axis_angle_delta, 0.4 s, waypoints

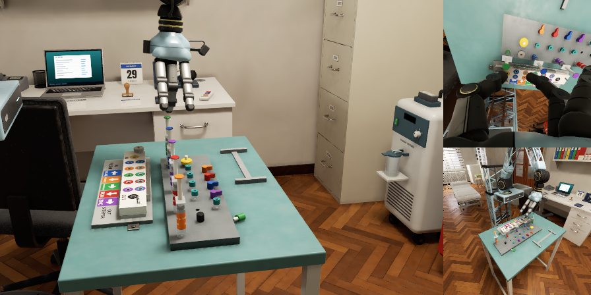R 565 -109 187, -11 -7 -99, 2 -100 7, 38, tips 0 -32 176, 30 125 157, 0 29 178, -30 125 156. Camera 394 -1228 466, 25 91 -34, 96 -27 -1

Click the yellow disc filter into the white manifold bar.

position: 3.7 -2.7 -6.0; rotation: 0.02 0.26 0.96 13.5; gripper: 3.8; thumb: 0.0 -0.1 0.0; index: 0.0 0.0 0.0; middle: 0.0 0.0 0.0; ring: 0.0 0.0 0.0
